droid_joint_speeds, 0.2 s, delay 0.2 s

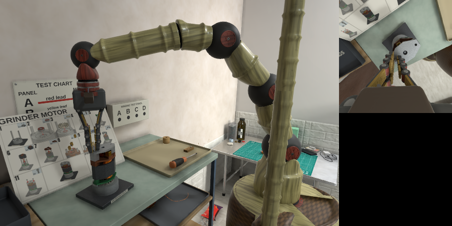R joints -56 21 15 67 0 78 74, 398 550 189, 0 0 -100, -32 -95 0, 8. Torso joints 68. Camera -244 781 440, 74 -64 -22, -65 -76 0

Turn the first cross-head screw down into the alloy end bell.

[-0.01, -0.04, 0.02, 0.04, 0.00, -0.03, 2.14, 1.00, 0.000]
